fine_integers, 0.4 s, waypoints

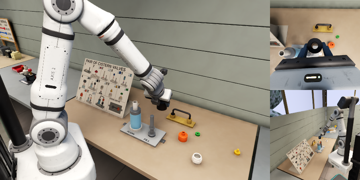R 540 8 203, 48 34 -81, 58 -82 0, 49. Base. Camera 97 -591 679, 40 78 -48, 88 -46 -3
54025,812,20252,-26894,-8533,-8774,4893,0,0,0

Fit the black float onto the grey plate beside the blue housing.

49395,1889,17852,-26486,-9128,-8672,4728,-21,0,0
